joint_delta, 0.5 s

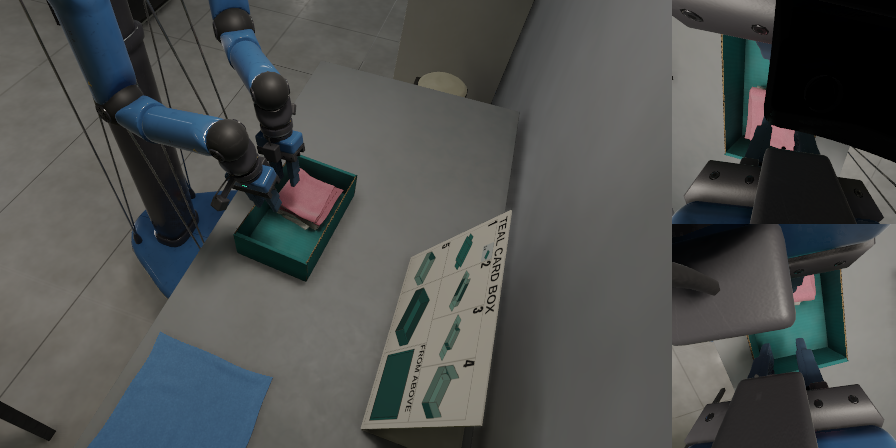R joints 15 -8 117 16 -101 -97, 412 -239 146, 19 22 -96, 98 -8 17, 33. L joints -49 18 87 -4 -94 -47, 421 -152 143, 17 -9 -98, -98 9 -18, 33. Torso joints 789. Base. Camera 721 -810 934, -15 58 -80, 94 33 6

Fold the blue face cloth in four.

R501500500501500499500 L500500499500500500500 B500387501
